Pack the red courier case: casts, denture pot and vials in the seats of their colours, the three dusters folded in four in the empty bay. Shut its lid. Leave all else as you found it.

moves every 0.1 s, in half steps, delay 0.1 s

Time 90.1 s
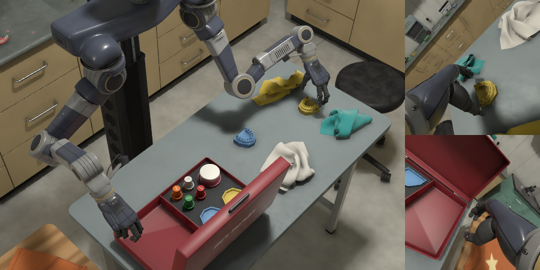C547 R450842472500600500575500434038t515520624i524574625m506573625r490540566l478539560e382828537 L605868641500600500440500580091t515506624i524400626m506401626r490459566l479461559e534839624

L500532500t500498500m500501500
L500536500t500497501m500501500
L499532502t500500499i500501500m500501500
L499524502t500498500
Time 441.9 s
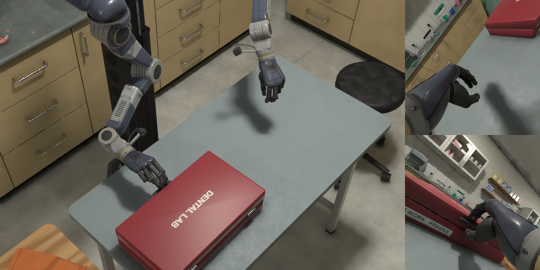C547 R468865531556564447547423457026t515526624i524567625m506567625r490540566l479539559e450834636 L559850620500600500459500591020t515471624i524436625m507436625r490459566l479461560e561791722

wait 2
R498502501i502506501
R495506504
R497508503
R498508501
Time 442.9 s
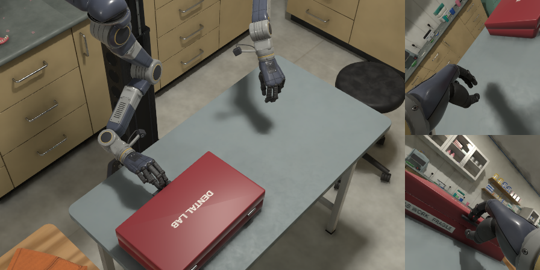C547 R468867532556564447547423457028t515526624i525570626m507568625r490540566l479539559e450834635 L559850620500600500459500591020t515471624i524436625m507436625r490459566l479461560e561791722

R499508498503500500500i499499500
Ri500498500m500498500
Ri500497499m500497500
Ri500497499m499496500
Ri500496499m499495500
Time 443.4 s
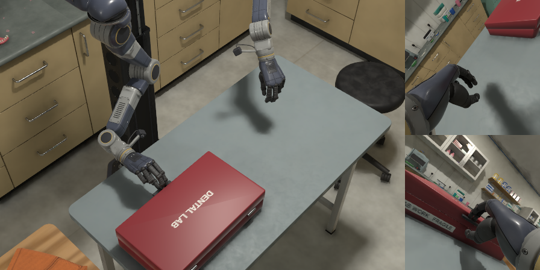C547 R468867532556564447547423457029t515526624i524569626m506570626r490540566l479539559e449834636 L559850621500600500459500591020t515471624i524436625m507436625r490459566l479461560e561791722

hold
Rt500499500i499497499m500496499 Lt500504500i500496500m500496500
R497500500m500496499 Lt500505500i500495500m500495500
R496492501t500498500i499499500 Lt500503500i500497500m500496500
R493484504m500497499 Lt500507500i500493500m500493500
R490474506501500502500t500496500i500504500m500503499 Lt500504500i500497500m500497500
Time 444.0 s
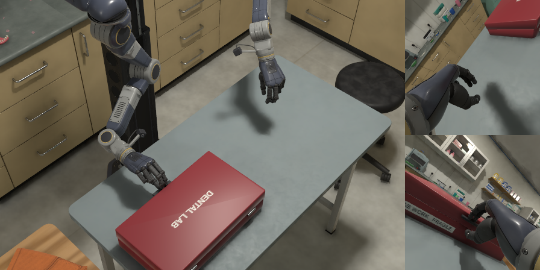C547 R468867532556564447547423456027t515525625i523567625m506567626r490540566l479539559e449834636 L559850620500600500459500591029t515475624i524431625m507431625r490459566l479461560e561791722

R485462510505500506500t500492500i501509500m500510500 Lt500510500i500490500m500490500
R481454512509500511500t500498500i501504500m500505500 Lt500503500i500497500m500497500
R479448513511500512500t500492500i500509500m500510500 Lt500510500i500490500m500491500
R478446511513500512500t500497500i500503500m500503500 Lt500503500i500498500m500498500
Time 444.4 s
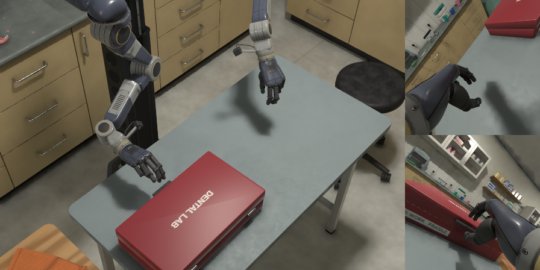C547 R465859534553569450550427453039t515519625i524574625m506573625r490540566l479539559e449833639 L559850620500600500459500591045t515483624i524423626m507423625r490459566l479461560e561791722

R481446509513500512500t500489500i500510500m500511500 Lt500510500i500490500m500490500
R484448506512498514500t501497500i500502500m500502500 Lt500503500i500498500m500497500
R487450503513498515500t501491500i500509500m500509500 Lt500510500i500490500m500490500
R489452502515500514500t500497500i500503500m500503500 Lt500504500i500497500m500497500
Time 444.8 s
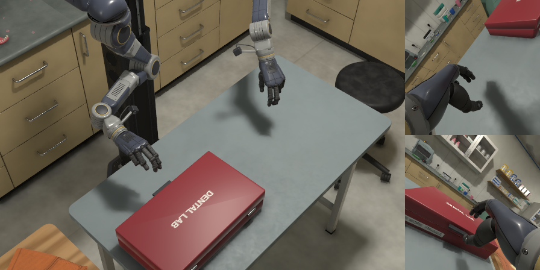C547 R461848536545578457557438447056t515512625i524582625m506582625r490540566l479539559e448833640 L559850620500600500459500591061t515491625i524415626m507415625r490459566l479461560e561791722

R489454502513500512500t500490500i500510500m500511500 Lt500511500i500489500m500490500
R489458502512500514500t500496500i500504500m500504500 Lt500505500i500495500m500495500
R490466501513500515500t500489500i500510500m500510500 Lt501511499i500489499m500488500
R494474500513500512500t500484498i500515499m500515500 Lt501512498i500491499m500487500
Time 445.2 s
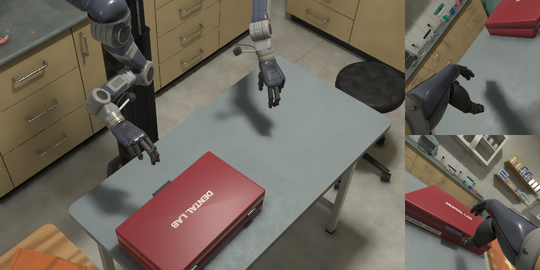C547 R458838537536587465563450441072t515504625i524590626m506591625r490540566l479539559e443836634 L559850620500600500459500591080t514501625i524406626m507406625r490459566l479461560e561791722

R497486500508500506500i500514499m500514500
Lt500505499i500495499
Rm500503500
hold
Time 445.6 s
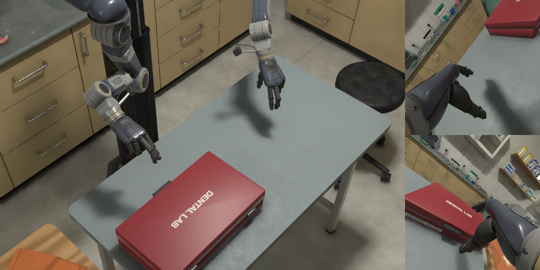C547 R457835537531591471566458438096t515488623i524604625m506606625r490540566l479539559e439839629 L559850620500600500459500591096t515512623i524395624m507393625r490459566l479461560e561791722

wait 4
R500500500
hold
hold
hold
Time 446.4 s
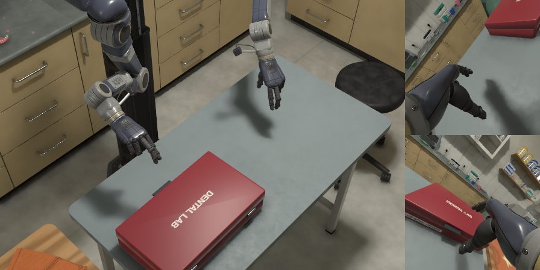C547 R458835537531591471566458438096t515488623i524604625m506606625r490540566l479539559e439839629 L559850620500600500459500591096t515512623i524394624m507393625r490459566l479461560e561791722

hold
hold
hold
hold
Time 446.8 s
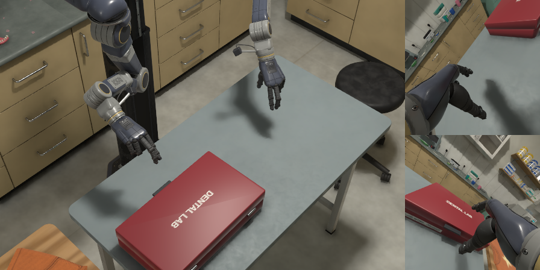C547 R458835537531591471566458438096t515488623i524604625m506606625r490540566l479539559e439839629 L559850620500600500459500591096t515512623i524394624m507393625r490459566l479461560e561791722

hold
hold
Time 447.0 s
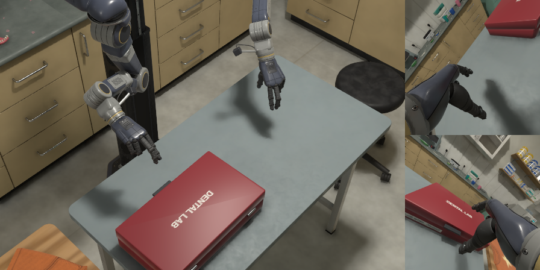C547 R458835537531591471566458438096t515488623i524604625m506606625r490540566l479539559e439839629 L559850620500600500459500591096t515512623i524394624m507393625r490459566l479461560e561791722

hold
hold
hold
hold
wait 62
done
